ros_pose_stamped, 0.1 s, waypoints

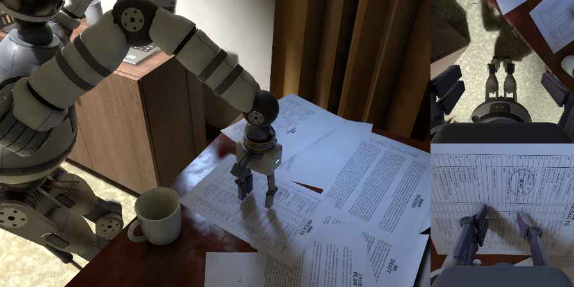R 483 -296 27, 0 0 -100, 66 -75 0, 50. L 343 -11 283, 0 0 -100, 0 -100 0, 120. Camera 296 -875 668, 13 77 -63, 98 -20 -4
right_pose: {position: {x: 0.4825, y: -0.2956, z: 0.0266}, orientation: {x: 0.937, y: 0.351, z: -0.001, w: 0.000}}
right_gripper: {position: 0.0500}
left_pose: {position: {x: 0.3433, y: -0.0108, z: 0.2831}, orientation: {x: 1.000, y: 0.000, z: 0.000, w: 0.000}}
left_gripper: {position: 0.1200}

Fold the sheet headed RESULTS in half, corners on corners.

right_pose: {position: {x: 0.4826, y: -0.2955, z: 0.0196}, orientation: {x: 0.938, y: 0.348, z: 0.004, w: 0.000}}
left_pose: {position: {x: 0.3433, y: -0.0107, z: 0.2830}, orientation: {x: 1.000, y: 0.000, z: 0.000, w: 0.000}}
